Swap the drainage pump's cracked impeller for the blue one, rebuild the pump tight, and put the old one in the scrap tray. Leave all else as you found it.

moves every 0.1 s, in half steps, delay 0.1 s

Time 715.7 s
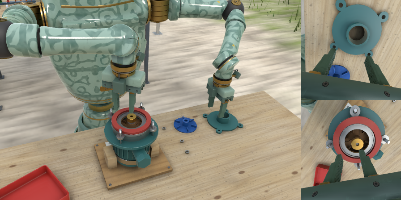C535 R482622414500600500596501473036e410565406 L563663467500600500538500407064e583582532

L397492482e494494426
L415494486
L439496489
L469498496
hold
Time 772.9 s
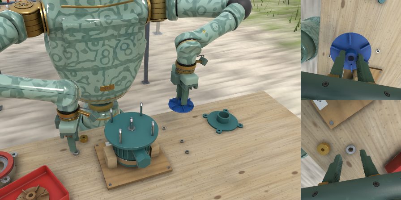C535 R436667419500600500505500400039e368590408 L527641454500600500538500407025e579571504

L437418445
R498500501 L427436438
L420454430
L416474427
L411488424
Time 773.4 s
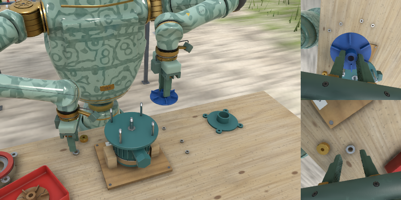C535 R436667419500600500505500400039e368590408 L508623437501600501538500407025e565556485

L414496427
L420500432
L434502442
L449500454
L469500470
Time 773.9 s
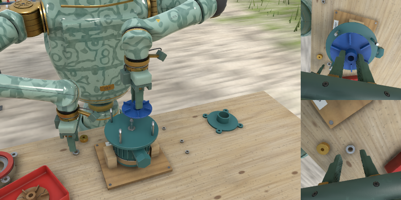C535 R436667419500600500505500400039e368590408 L488622419501600501538501407025e544555465

L488502489
hold
L503500501
hold
L500498500
L500502500
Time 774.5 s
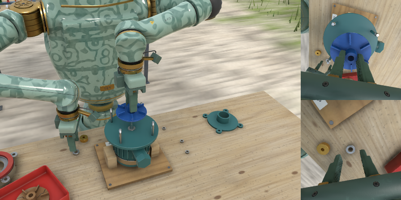C535 R436667419500600500505500400039e368590408 L485622416500600500538500407025e539556462

L501516502
L501530504
L501528502
L501522502
L500520500
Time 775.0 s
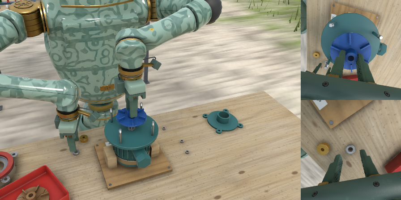C535 R436667419500600500505500400039e368590408 L485628416500600500538500407025e540559461

L500522500
L501524502
L501524502
L500524500
L500524500
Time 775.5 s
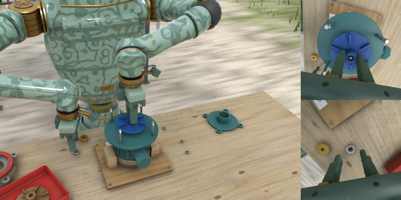C535 R436667419500600500505500400039e368590408 L485634416500600500538500407025e540563460

L500520500
L501516502
hold
hold
R500518500500500500497 L500502500500500500514
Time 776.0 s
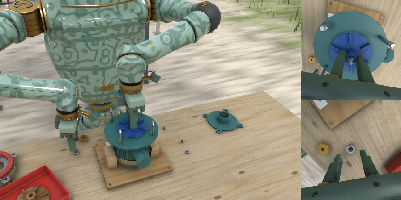C535 R436667419500600500505500400039e368590408 L485638416500600500538500407025e540566460

R501534502
R501536502
R500528500
R501520502
R501514502 L499494503
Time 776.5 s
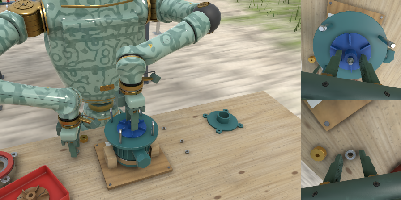C535 R436675419500600500504500400036e369594408 L485639416500600500538500407039e540567460

R500508500 L501474502
L505450503
L525442517
L551448532
L576470544
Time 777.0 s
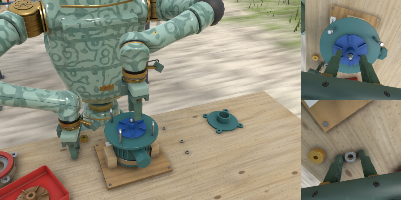C535 R436676419500600500505500400036e370595408 L489629418500600500538500407039e542561462

L594490553
L602500559
L605506562
L602512559
L602520559
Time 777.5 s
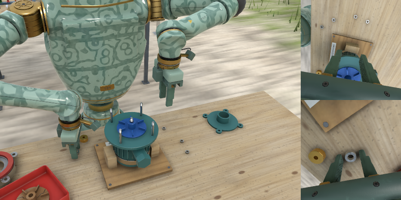C535 R436676419500600500505500400036e370595408 L514627433500600499538499407039e564560481

L599530557
L595540557
L592550555
L592554554
L589556550
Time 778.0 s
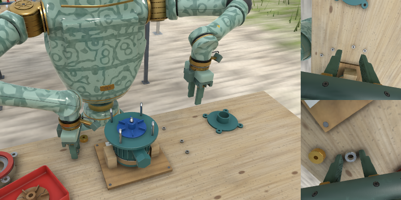C535 R436676419500600500505500400036e370595408 L540637449500600500538500407039e579569506

L589558550
L587558551
L589556550
L581552547
L573548543
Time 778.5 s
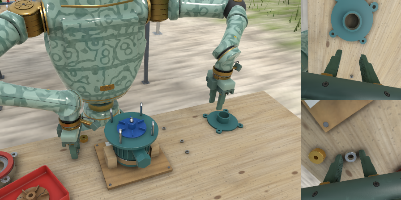C535 R436676419500600500505500400036e370595408 L564653463499600500538500407039e583579529

L558538535
L542526526
L523512513
hold
hold
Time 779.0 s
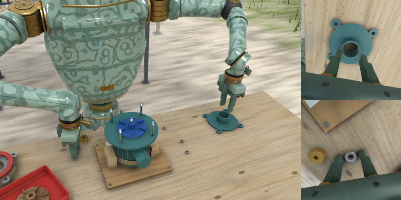C535 R436676419500600500505500400036e370595408 L576661470500600500538500407039e582582538

hold
hold
hold
L497500499
hold
hold
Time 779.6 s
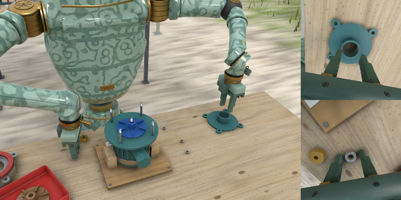C535 R436676419500600500505500400036e370595408 L576661470500600500538500407039e582582538

hold
R500500500500500500464
hold
hold
hold
R499484503
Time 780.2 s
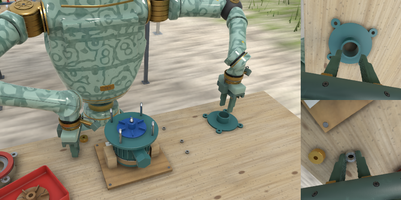C535 R436676419500600500505500400021e370595408 L576661470500600500538500407039e582582538

R498458501
R502428499
R504402501
R506386500
R508382499
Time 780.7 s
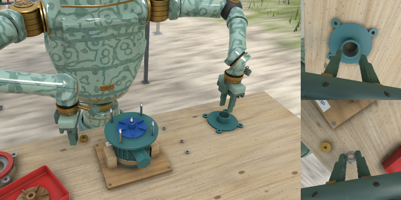C535 R437659419500600499505499400021e368588408 L576661470500600500538500407039e582582538

R518382498
R532384496
R557400494e555440488
R583424491e583450485 Le501494497
R606450490
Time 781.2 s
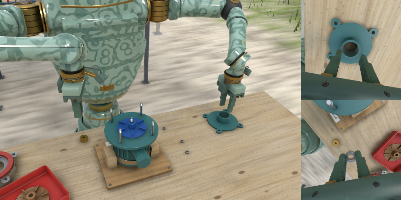C535 R447629418500600500505500400021e373571406 L576661470500600500538500407039e582583538

R618478488
R618494488
R610500488
R594502490
R573502492
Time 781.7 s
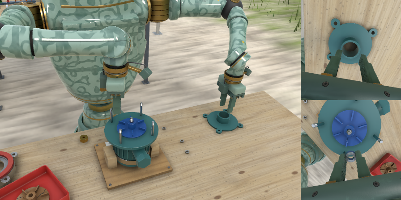C535 R477624416499600501505501400021e403566405 L576661470500600500538500407039e582582538

R545500495
R518500498
hold
hold
hold
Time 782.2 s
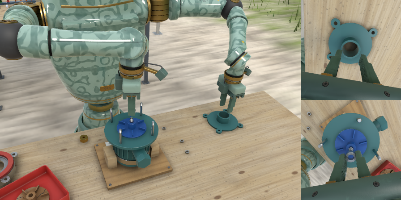C535 R485624415500600500505500400021e413566407 L576661470500600500538500407039e582582538

R500516500
R500532500
R500530500
R500522500
R499518503
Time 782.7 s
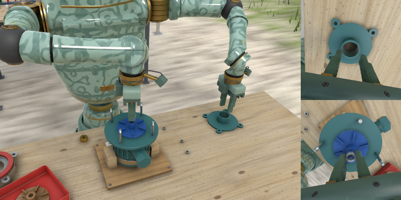C535 R486630415500600500505500400021e414569407 L576661470500600500538500407039e582582538

R499518503
R500518500
R500514500
R500512500
hold
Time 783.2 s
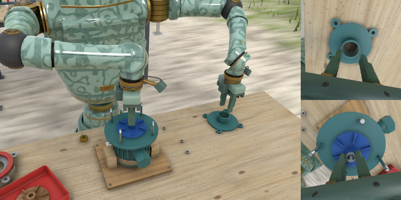C535 R486634415500600500505500400021e414572407 L576661470500600500538500407039e582582538

hold
R500504500500500500521
hold
hold
hold
R498482501
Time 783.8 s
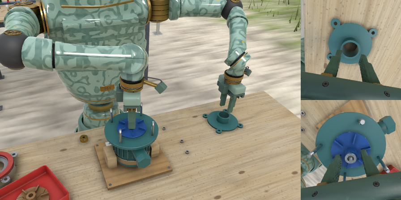C535 R486635415500600500505500400042e414572406 L576661470500600500538500407039e582582538

R498458501
R479450511
R444460527
R415476541 L498498501
R398490549
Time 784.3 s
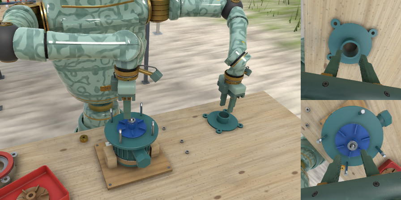C535 R480626418500600500505500400042e408567406 L576661470500600500538500407039e582582538

R393502551
R393510553
R401530550
R413558544
R431584534
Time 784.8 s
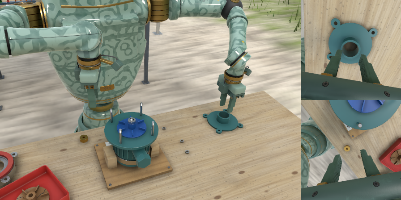C535 R452628430501600499505499400042e384568404 L576661470500600500538500407039e582582538

R457602523
R477606514
R486604509
R491588505
R493566504
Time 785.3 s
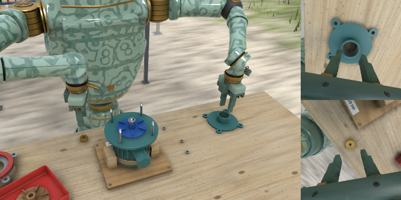C535 R441655435500600500505500400042e378584405 L576661470500600500538500407039e582582538

R497540503
R498516501
hold
hold
hold
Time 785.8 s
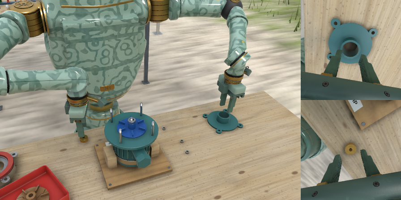C535 R440666436500600500505500400042e378591405 L576661470500600500538500407039e582582538

R500520500
R500542500
R501546502
R501538502
R499528503
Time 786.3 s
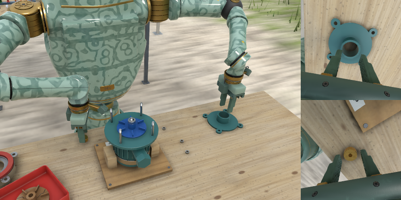C535 R440674436499600500505500400042e379595406 L576661470500600500538500407039e582582538

R498518501
R500510500
hold
hold
hold
R500502500502500499460
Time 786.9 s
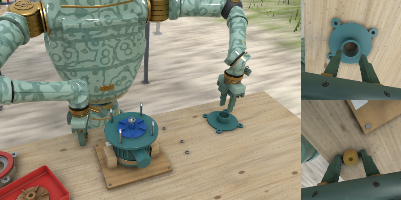C535 R440677436500600499504499400042e379598406 L576661470500600500538500407039e582582538

R500502500502500499460
R499502503500500500471
hold
R501490502
R501466502
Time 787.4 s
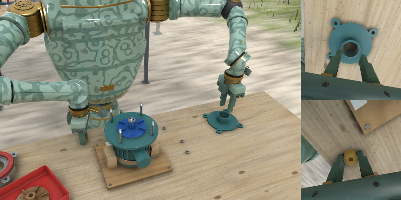C535 R440677436500600499504499400029e379598406 L576661470500600500538500407039e582582538

R500436500500492500500
R501414497500480500500
R505398496500460500500
R507392496500438500500
R511390494501420502500
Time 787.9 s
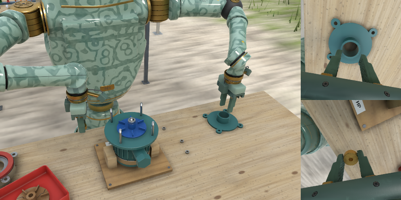C535 R441659435501600499520499402029e378585405 L576661470500600500538500407039e582582538

R516392492501410502500
R529398486500402500500
R544414479500400500500
R562436471501400502500
R580456461500398500500
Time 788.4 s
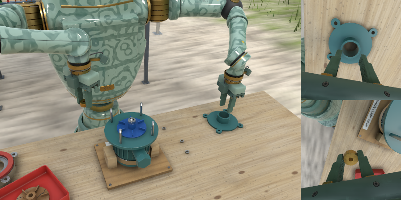C535 R447631432500600499587499451029e381562406 L576661470500600500538500407039e582582538

R591474457500400500500
R596488453499404498500
R594496454499412498500
R587500458499420498500
R575500464499432498500
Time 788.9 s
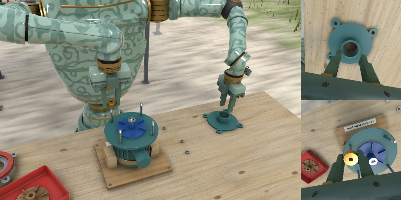C535 R472624421500600500592500540029e402555408 L576661470500600500538500407039e582582538

R556500473497450499500
R534500482497468499500
R515500493
R501500497500496500500
hold
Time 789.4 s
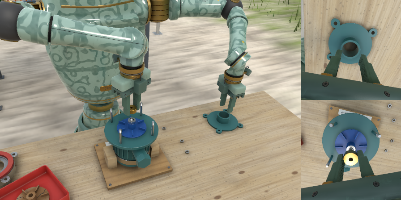C535 R486624415500600500568500573029e414556410 L576661470500600500538500407039e582582538

hold
R499516503
R499532503
R499530503
R498518501
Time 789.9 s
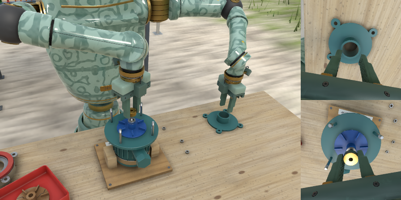C535 R485627415500600500568500573029e415558410 L576661470500600500538500407039e582582538

R498512501
R498510501500508500500
R501506502500548500500
R499502503500590500500
R499502503500608500500
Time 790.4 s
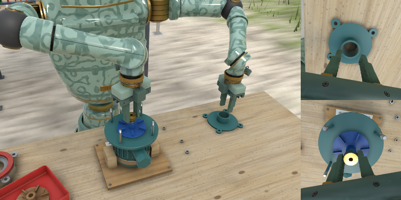C535 R486631415500600500578500562029e415560409 L576661470500600500538500407039e582582538

R499502503500612500500
R501502502500612500500
R501502502500612500500e498522494
R500502500500612500500
R500502500500614500500
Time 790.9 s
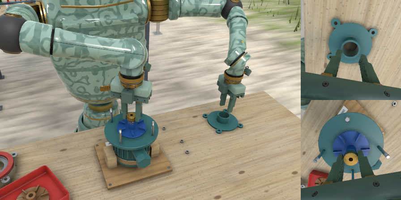C535 R485631415500600500594500465029e415563408 L576661470500600500538500407039e582582538

R500502500498612501500
R500502500498612501500
R500502500500614500500
R500502500500612500500
R500502500500612500500
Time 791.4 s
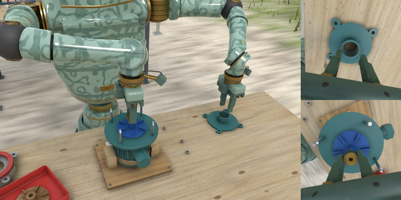C535 R485631415500600500514500401029e414567407 L576661470500600500538500407039e582582538

R500502500500612500500
R500502500498612501500
R500502500498614501500
R500502500500612500500
R500502500500612500500
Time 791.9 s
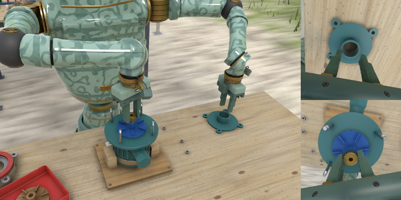C535 R485631415500600500421500439029e414572406 L576661470500600500538500407039e582582538

R500502500498614501500
R500502500498612501500e499530498
R500502500500612500500
R500502500500612500500
R500502500500614500500
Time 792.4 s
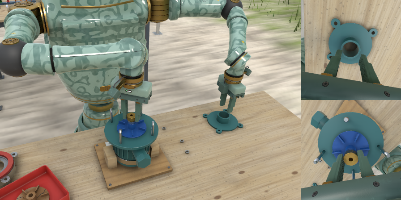C535 R485631415500600500408500538029e413578406 L576661470500600500538500407039e582582538

R500502500500612500500
R500502500500614500500
R500502500500604500500
R500502500500566500500
hold
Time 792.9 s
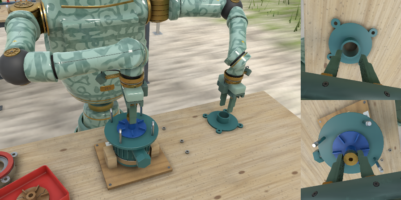C535 R485632415500600500477500597029e414585406 L576661470500600500538500407039e582582538

R500502500500506500500
hold
hold
R500502500500500500513
hold
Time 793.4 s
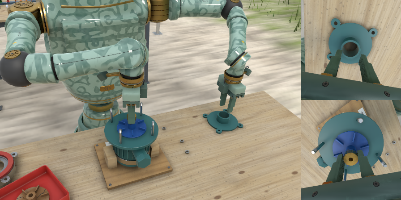C535 R485632415500600500497500600029e414586406 L576661470500600500538500407039e582582538

hold
hold
R498498501500492500500
R498494501500452500500
R501490502500410500500
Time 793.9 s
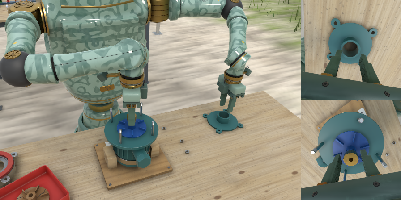C535 R485632415500600500494500600042e414586406 L576661470500600500538500407039e582582538

R501492502500392500500
R498498501500390500500
R498500501500388500500
R500498500500388500500
R500498500500390500500
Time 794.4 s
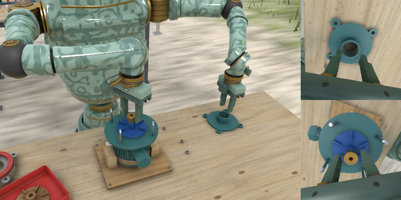C535 R485631415500600500415500552042e414578406 L576661470500600500538500407039e582582538

R498498501500390500500
R498498501500390500500e498486501
R498500501502388499500
R500500500502390499500
R501498502500390500500
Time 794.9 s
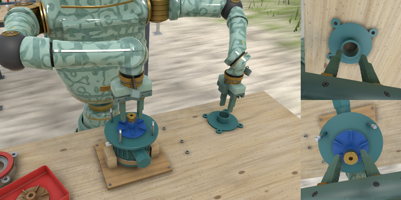C535 R485631415500600500413500451042e413572406 L576661470500600500538500407039e582582538

R501498502500388500500
R500498500500388500500
R498500501500390500500
R498500501500390500500
R500498500500390500500
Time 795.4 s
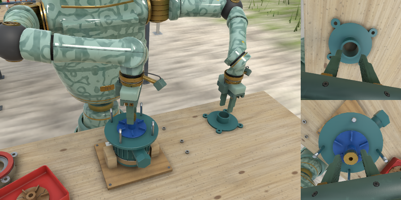C535 R485631415500600500499500400042e414567407 L576661470500600500538500407039e582582538

R500498500500390500500
R498498501502388499500
R498500501502390499500
R500500500500390500500
R499498503500390500500
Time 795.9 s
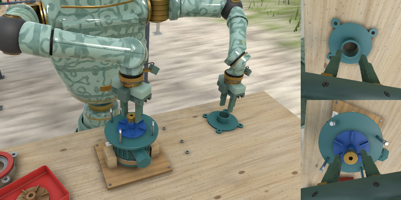C535 R485631415500600500587500450042e414563408 L576661470500600500538500407039e582582538

R501498502500390500500
R498500501500390500500
R500500500500388500500
R500498500500396500500
R498498501500436500500
